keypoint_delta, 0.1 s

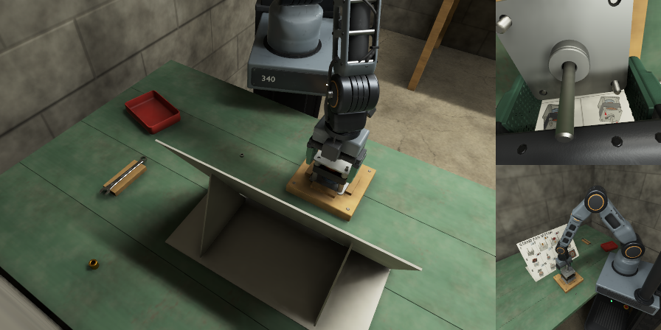R 188 566 513, 0 100 -1, 84 0 -55, 83. Base. Camera 1465, 1 74 67, 100 -1 0

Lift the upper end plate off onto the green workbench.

R500487501512500493489500507 B500500500
